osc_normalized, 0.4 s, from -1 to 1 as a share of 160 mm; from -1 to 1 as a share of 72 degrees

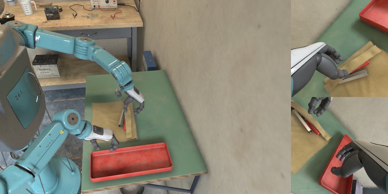R 480 -190 66, 0 0 -100, 99 13 0, 34, tips 15 22 124, 21 71 125, 4 71 125. L 579 17 62, -31 -4 -95, -94 -12 32, 33, tips 15 -23 125, 21 -71 125, 4 -71 125. Base. Camera 606 -689 788, 4 74 -67, 100 -3 3

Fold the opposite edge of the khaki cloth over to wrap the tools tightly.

[0.000, 0.000, 0.000, 0.000, 0.000, 0.000, 0.30, 0.000, 0.000, 0.000, 0.000, 0.000, 0.000, 0.000, 0.000, 0.000, -0.143, -0.021, -0.082, 0.000, 0.000, 0.000, 0.30, 0.000, 0.000, 0.000, 0.000, 0.000, 0.000, 0.000, 0.000, 0.000, 0.000, 0.000, 0.000]
